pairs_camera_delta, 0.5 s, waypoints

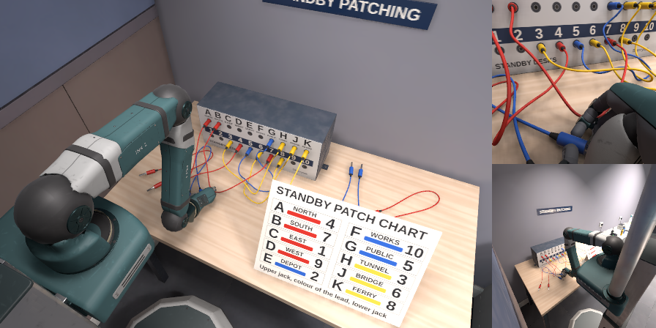R -161 109 1187, -23 2 97, 90 -37 22, 3, tips 18 34 105, 18 59 107, 6 44 64. Base. Camera 963, -5 -65 -76

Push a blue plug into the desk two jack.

position x=+0 y=-13 z=-17 grip=-3 thumb thumb_x=+0 thumb_y=+4 thumb_z=-2 index index_x=+1 index_y=-6 index_z=-3 middle middle_x=+0 middle_y=+1 middle_z=-1 | base forward=+0 left=+0 turn_left=+0.0
